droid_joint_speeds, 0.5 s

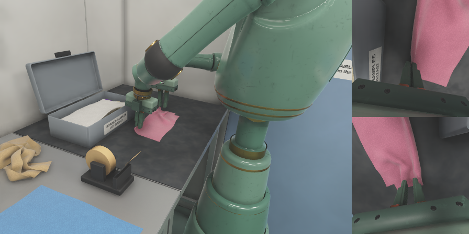R joints 14 12 -28 88 54 -115 -21, 382 -168 49, 0 0 -100, 100 -7 0, 14. L joints 44 6 -82 64 65 -82 -8, 410 16 22, 9 -1 -100, -99 8 -9, 3. Torso joints 531. Base. Camera 57 779 455, 24 -88 -42, -95 -30 9

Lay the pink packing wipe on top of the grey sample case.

[0.10, -0.03, -0.06, -0.15, 0.00, 0.07, -0.15, 0.49, 0.00, 0.00, 0.00, 0.00, 0.00, 0.00, 0.00, 0.95, 0.000, 0.000, 0.000, 0.000]
